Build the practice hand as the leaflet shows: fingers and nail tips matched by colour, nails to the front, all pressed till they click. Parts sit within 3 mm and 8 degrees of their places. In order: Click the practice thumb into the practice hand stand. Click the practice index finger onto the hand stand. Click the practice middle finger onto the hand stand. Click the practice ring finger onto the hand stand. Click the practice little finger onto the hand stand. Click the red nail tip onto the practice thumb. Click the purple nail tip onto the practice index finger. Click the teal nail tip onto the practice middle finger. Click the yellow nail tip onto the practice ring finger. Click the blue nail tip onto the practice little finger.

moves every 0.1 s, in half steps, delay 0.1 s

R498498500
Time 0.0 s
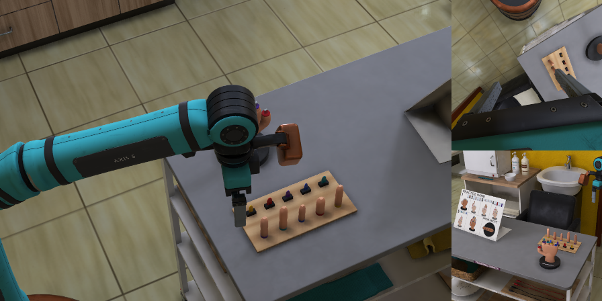C549 R493794469500600500487500599110

E490510
E465535
E434567
E410591
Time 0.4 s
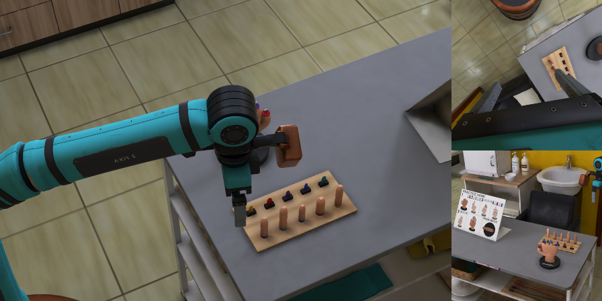C549 R493794469500600500487500599110

E405596
E423579
E453548
hold
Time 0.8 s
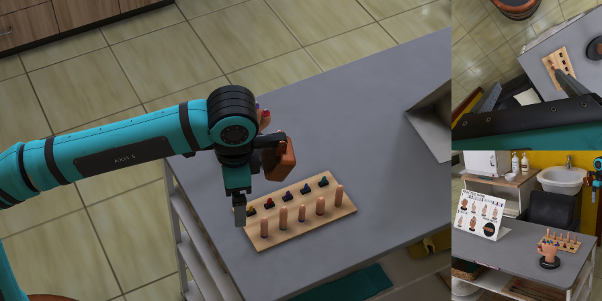C549 R493794469500600500487500599110

hold
hold
hold
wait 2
R518518520501496494460
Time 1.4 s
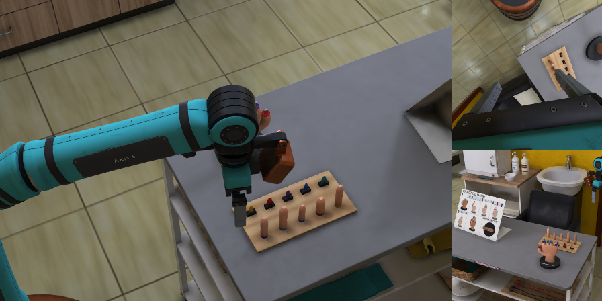C549 R493794469500600500487500599110

R541540544504492488460
R564566567504488482460
R579580580507486479460
R585586587508484477467
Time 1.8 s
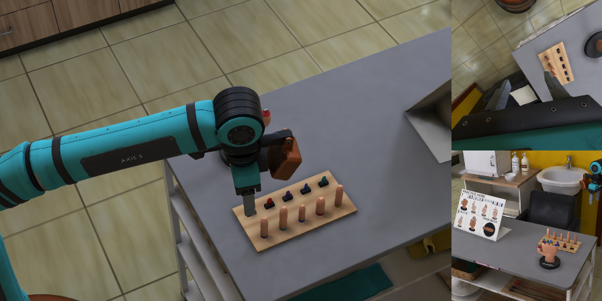C549 R501802477507600502482499598047

R589588589509484475500
R589588592507482475500
R590588592508482475500
R590590593506482475500
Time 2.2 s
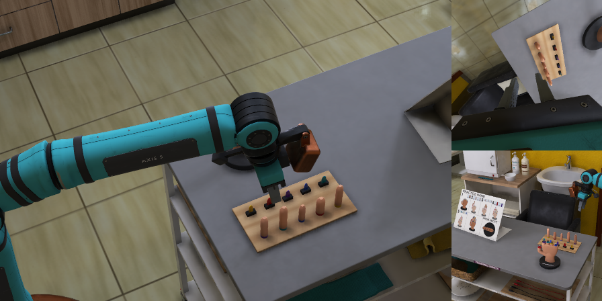C549 R515816491519598507473498596035

R590590592508484473500
R591588593508484473500
R590588591509484473500
R587592589509484476500
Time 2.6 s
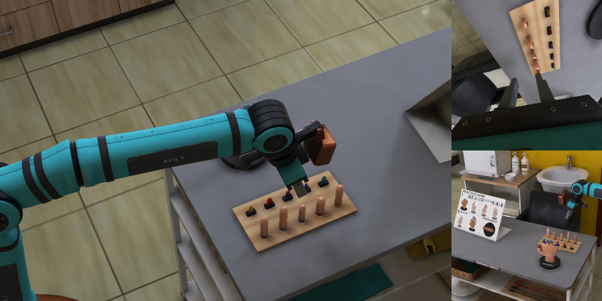C549 R530831505531594513464499593035

R583596585507484477500
R569592569505488483500
R551584553
R529556533
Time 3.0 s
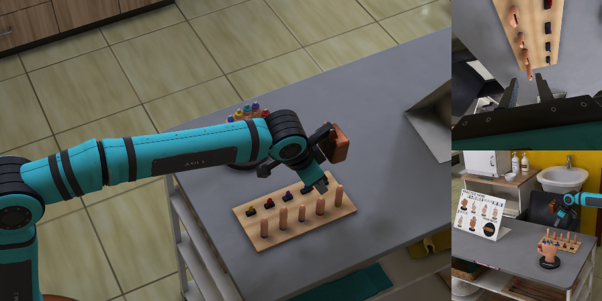C549 R541845517538591517458501591035

R513532515
hold
hold
hold
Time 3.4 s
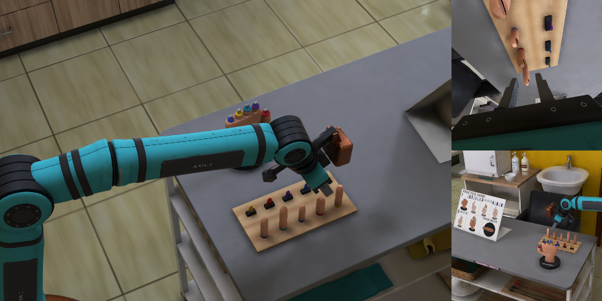C549 R543850519539590518457501590035

hold
hold
R498496499
R496494498
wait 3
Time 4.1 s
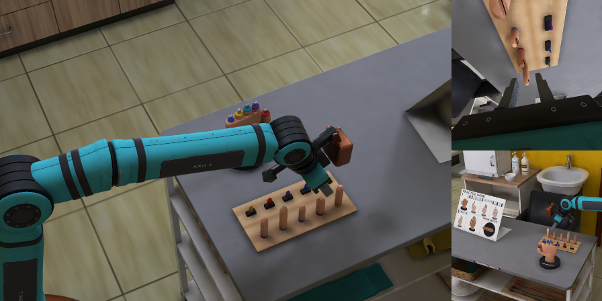C549 R543849519539590518457500590035

hold
R497520492
R498542486
R496564485
R496572489
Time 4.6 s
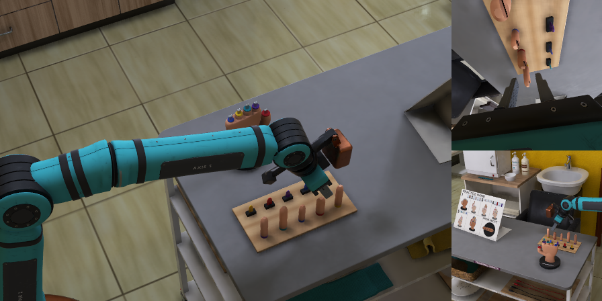C549 R543853518539590518457500590035

R496568494
R497556496
R498536499
R498518499
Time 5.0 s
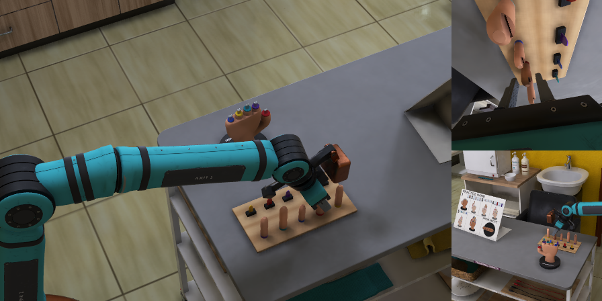C549 R543864517539590518457500590035

hold
R498500499500502500465
hold
hold
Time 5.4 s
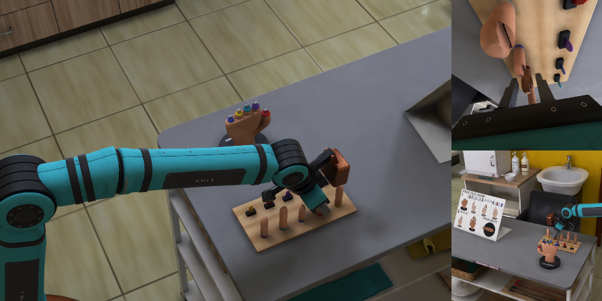C549 R543865517539590518458500591022

hold
R498496499
R498488499
R498474499
R496446505
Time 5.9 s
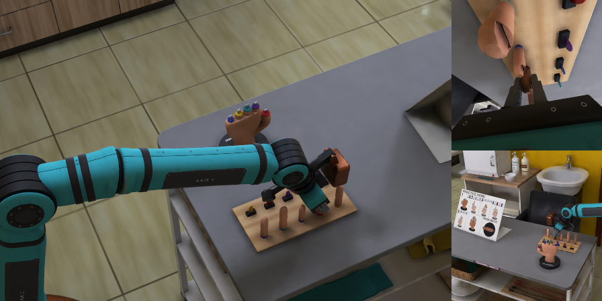C549 R543865517539590518458500591020

R491422516
R478404538501496498500
R465400561
R453408586502494501500
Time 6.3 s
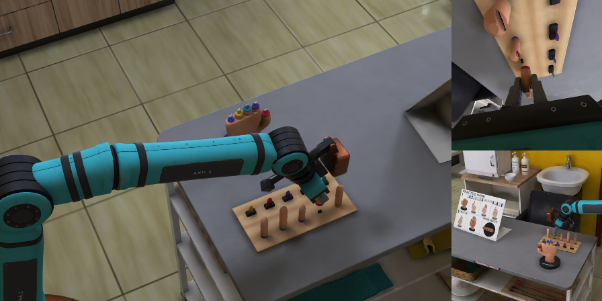C549 R541854520540590518457501590020

R446422605502492501500
R440436615502492501500
R437444618500492500500
R436446622500492500500
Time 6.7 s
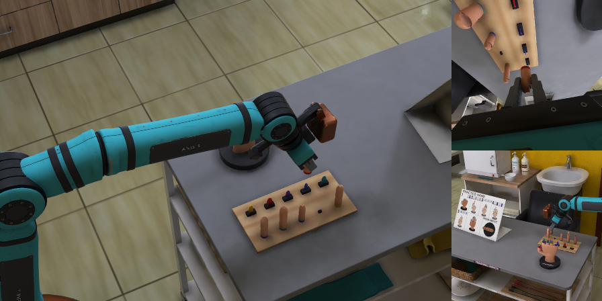C549 R533842536539590520454500589020

R436448622500492500500
R435450622502492501500
R435452622502492501500
R433462623
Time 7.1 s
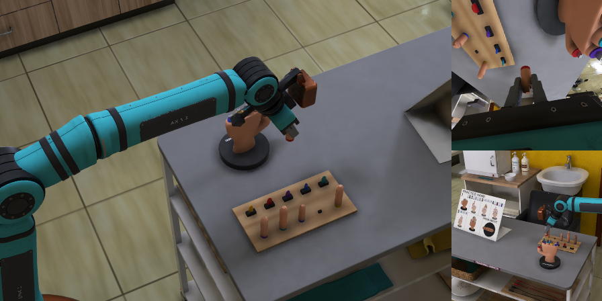C549 R523834556538590521451501587020

R437478621
R447506599
R462528568
R478528538
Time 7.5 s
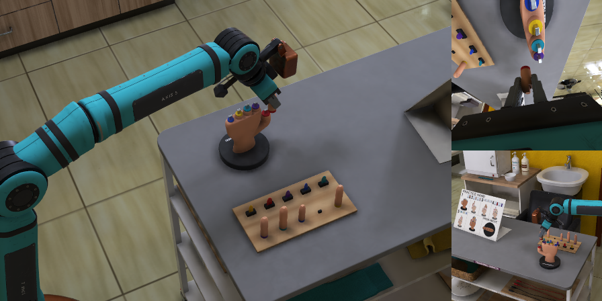C549 R514832574537590521449501586020

hold
hold
hold
hold
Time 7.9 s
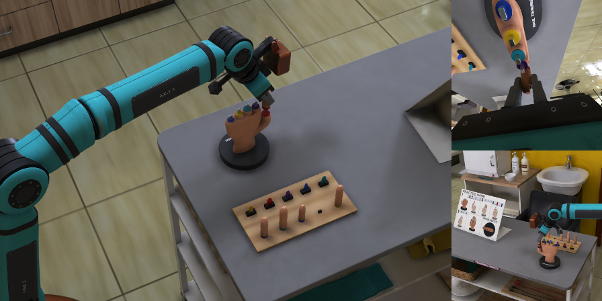C549 R512835577537590522449500586020

R497498498
R497502498
R498506496
R498510496
R499512497
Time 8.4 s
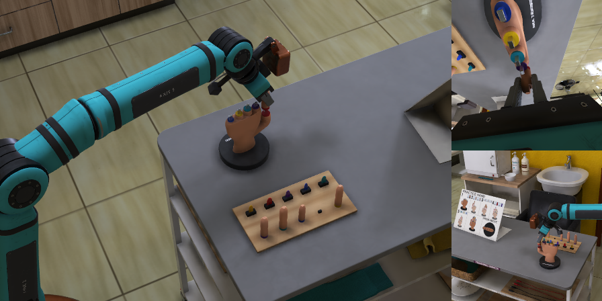C549 R512836577537590522449500586020

R498512499
R498512499
R497512498
R497514498
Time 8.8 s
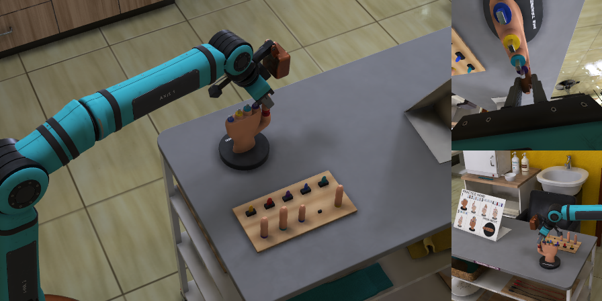C549 R512838577537590522449500586020

R498514499
R498514499
R500512500
R500518500
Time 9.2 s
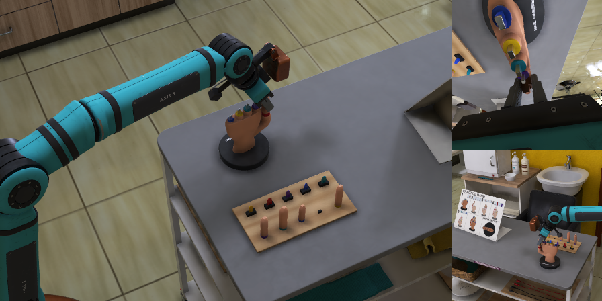C549 R512840577538590522449500586020

hold
R500518500
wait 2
R498508499
R498500499499500502513
R497498498
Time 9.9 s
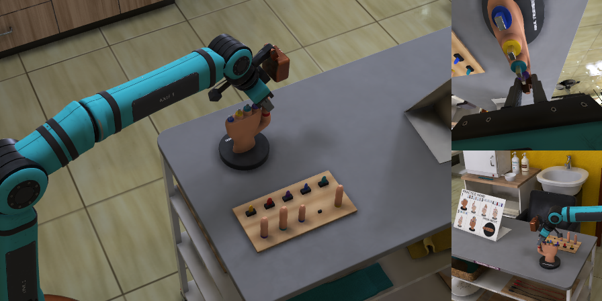C549 R512840577538590522449500586020

hold
hold
R498486496
R499462497
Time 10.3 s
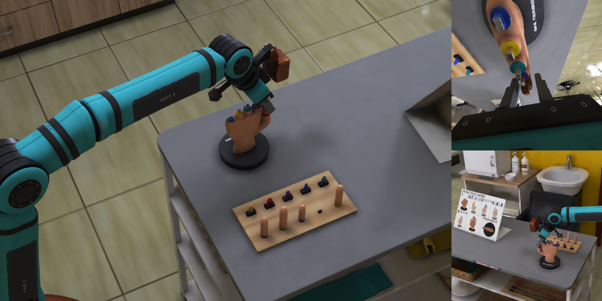C549 R512841577537590522449501586033

R499434495
R498416473
R495416446500502500500
R494436408500504500500
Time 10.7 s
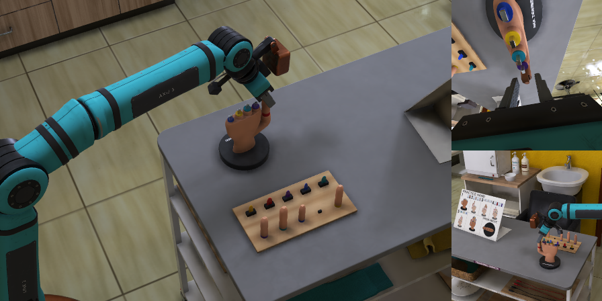C549 R512832576537590522449501586033

R494460380
R492486363500506500500
R491504356500506500500
R491520354499506502500
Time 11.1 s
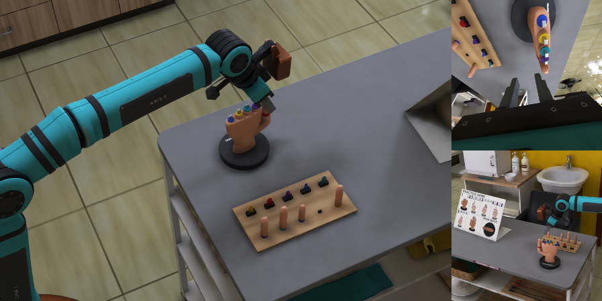C549 R511826558538590521451500587033

R490532354499506502500
R490540356499506502500
R491544357499506502500
R491546359499506502500
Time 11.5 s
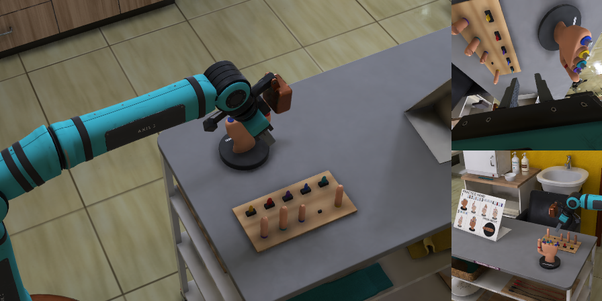C549 R510831535538590520453500588033

R492548360497506501500
R491556363498506499500
R491564370498506499500
R492568394
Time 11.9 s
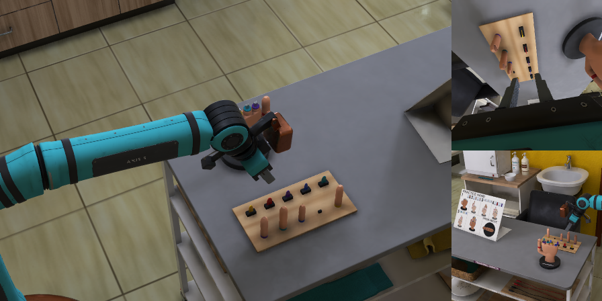C549 R509839514538591519456500590033

R494566421
R496548454
R496528476
hold
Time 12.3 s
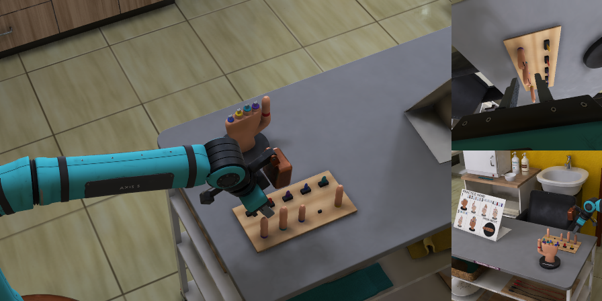C549 R509849502538591518457500590033

hold
hold
hold
R499526502
R499552502
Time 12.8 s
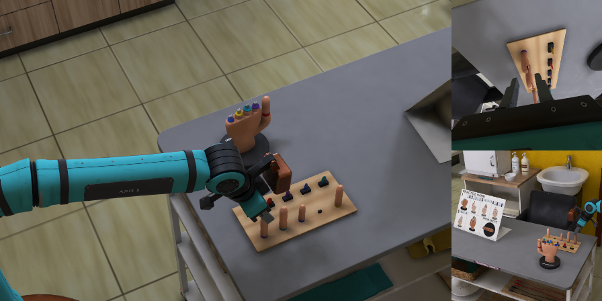C549 R509850501538591518457500590033

R499570502
R499568502
R497548501
hold
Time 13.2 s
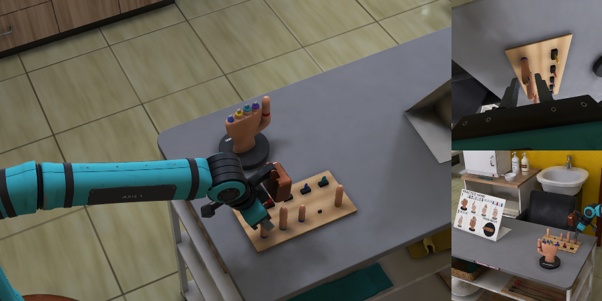C549 R509860501538591518457500591033

hold
R498500499500500500467
hold
hold
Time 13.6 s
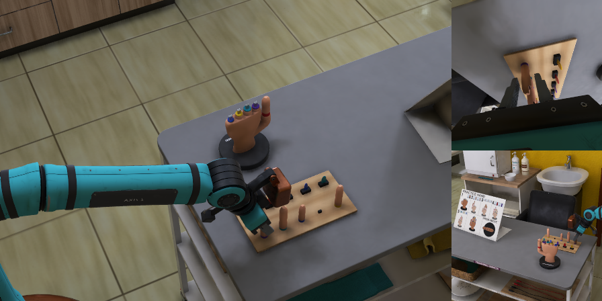C549 R509862502538591518457500591017

hold
R498496499
R498488499
R498472499
R498446504
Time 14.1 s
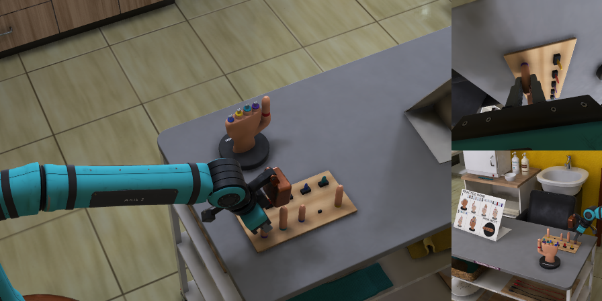C549 R509861501538591518457500591017

R498420510
R496398527
R496386547
R495390573500496500500
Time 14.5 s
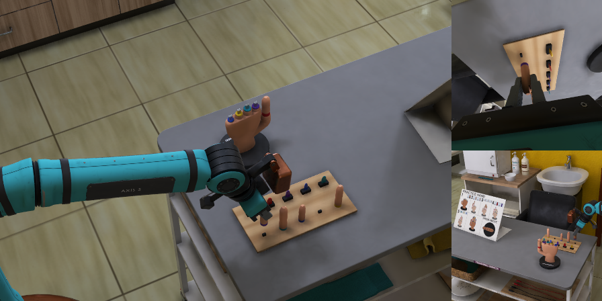C549 R508848505538591518458500591017

R495400595500494500500
R495416613500494500500
R493428625502494501500
R492436630502494501500
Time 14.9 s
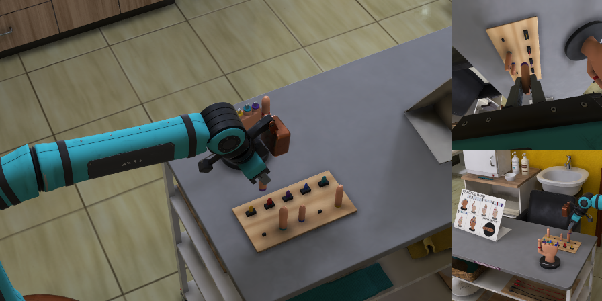C549 R508834521537591518455501589017

R492438632502492501500
R492440633
R493440634501492498500
R492442634501492498500
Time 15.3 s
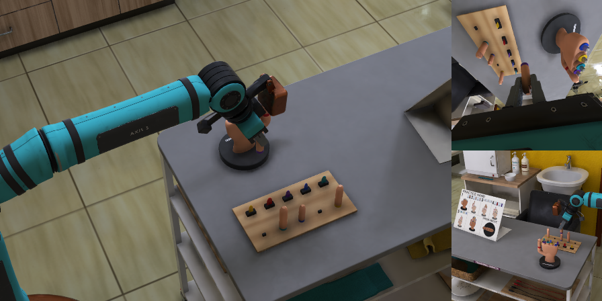C549 R507824542536591519452500588017

R492446635
R492458636502494501500
R492474634
R494504610
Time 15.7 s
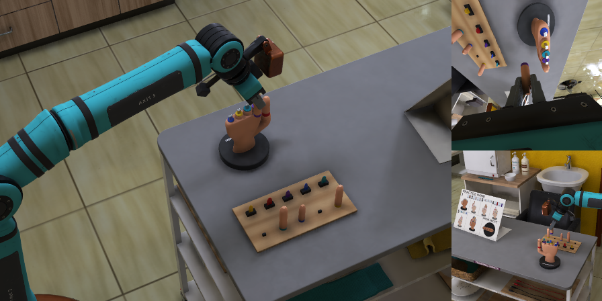C549 R506818563536591521449501586017

R494526578
R495528544
R496518519
hold
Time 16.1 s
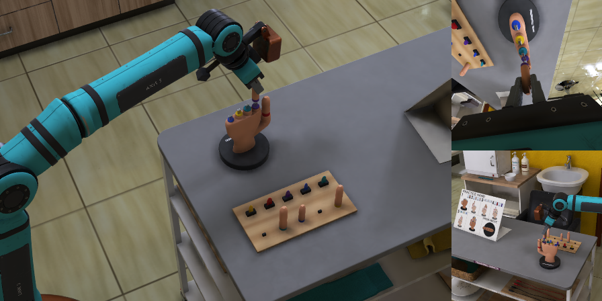C549 R506821573536591521449500586017

hold
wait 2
R498500496
R498504496
R499508495
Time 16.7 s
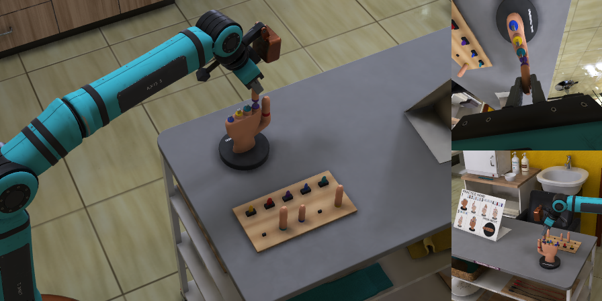C549 R506822574536591521449500586017

R498510496
R499512497
R499514497
R499514497
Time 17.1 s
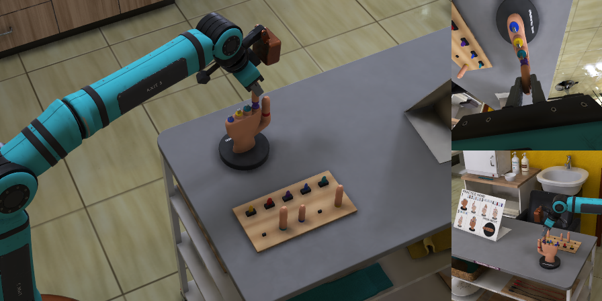C549 R506824573536591521449500586017

R498514496
R497512498
R498512499
R498512499
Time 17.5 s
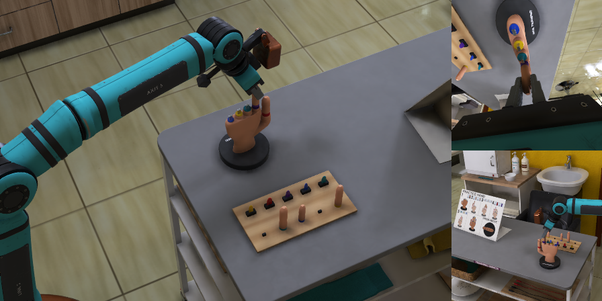C549 R506827573536591521449500586017

R501516498
R501518498
R501520498
hold
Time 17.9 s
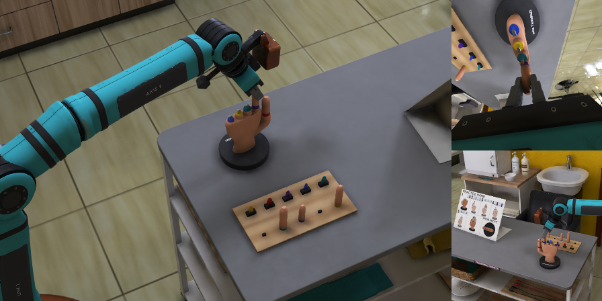C549 R506827573536591522449500586017

hold
R500516500
R498508499
R498500499499500502513
R498498496
hold
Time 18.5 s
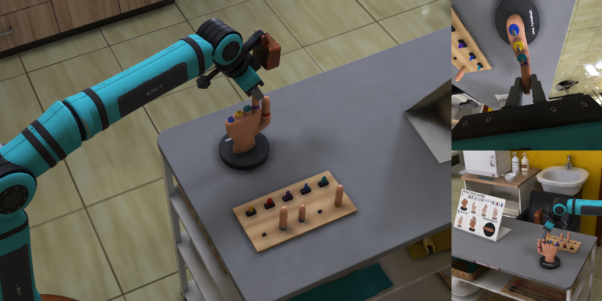C549 R506828574536591522449500586030

hold
R497488498
R498464499
R499436497500500500503
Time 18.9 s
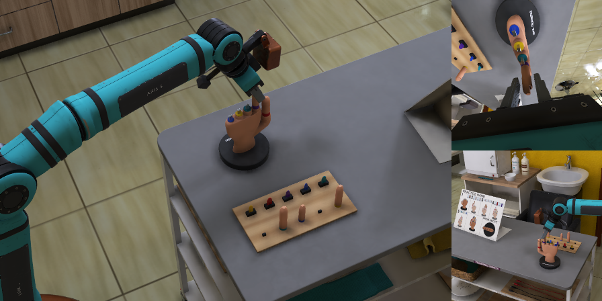C549 R506826573536591521449500586030

R500412484
R503410467
R511448434501504498500
R519494406
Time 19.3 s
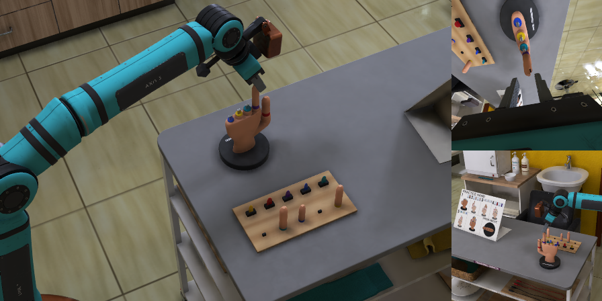C549 R507814570536591521449500586033

R524532382500506500500
R526550372500506500500
R524554369498506499500
R523558369498506499500
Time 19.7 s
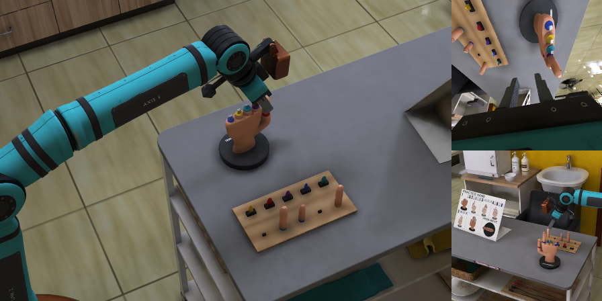C549 R511820551536591521452499588033

R525558368498506499500
R524558367500506500500
R525558368500506500500
R524558368500506500500
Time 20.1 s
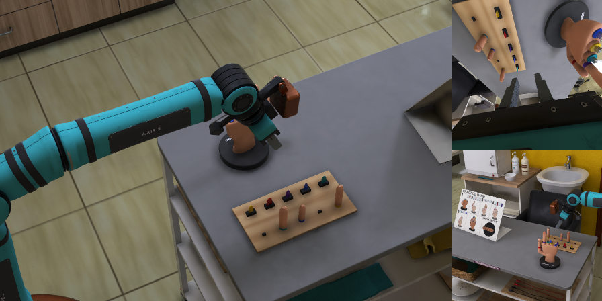C549 R515830531537591520454499589033

R525566373498506499500
R523572379498506499500
R517574402
R512570426
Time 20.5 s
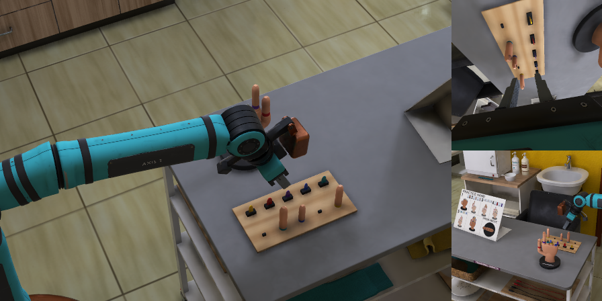C549 R519841512538591518457500590033

R507550457
hold
R500508491
hold
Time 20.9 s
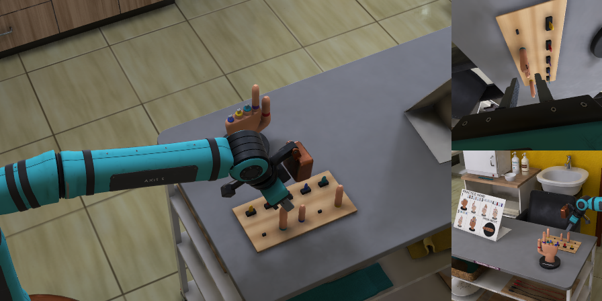C549 R520847507538591518457500590033

hold
R498498499
R498502499
R497526501
R497552501
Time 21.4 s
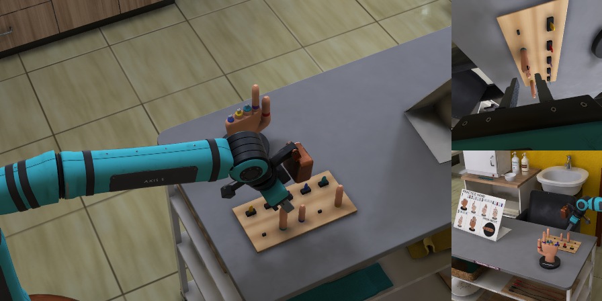C549 R520848506538591518457500590033

R497568501
R498566499
R498546499
R498524499
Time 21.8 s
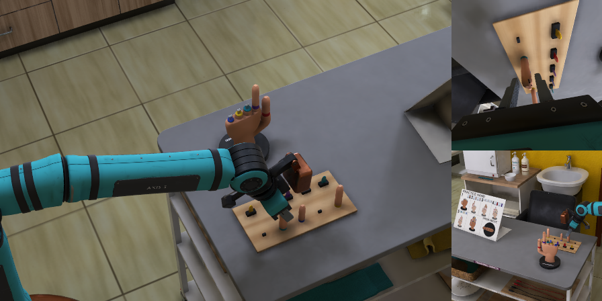C549 R520858507538591518457500590033

hold
R498502499500502500467
hold
R498498499
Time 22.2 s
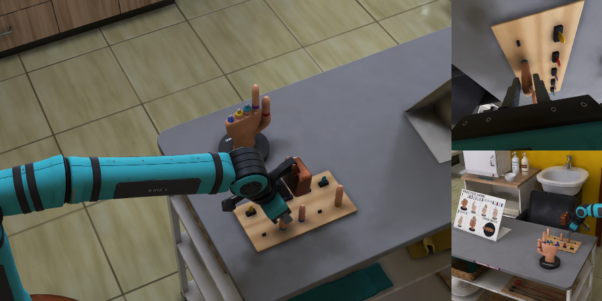C549 R520860507538591517458500591018

hold
R498496499
R498486499
R498474499
R497448501
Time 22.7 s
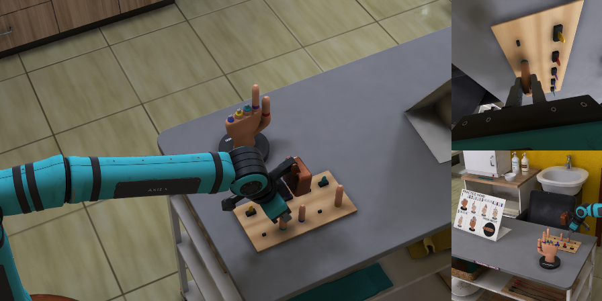C549 R520859507538591517458500591018

R495424506
R491400520
R487386538500498500500
R481386560500496500500
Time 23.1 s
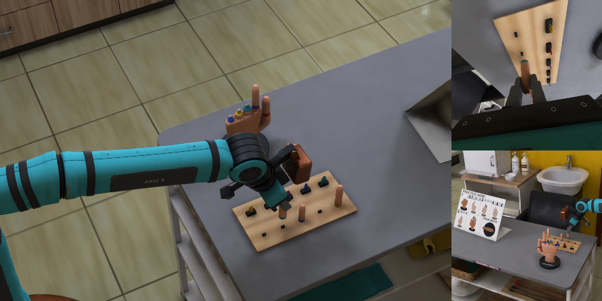C549 R519845509538591517458500591018

R474396580500494500500
R467410597500494500500
R463424609500492500500
R462432615502492501500
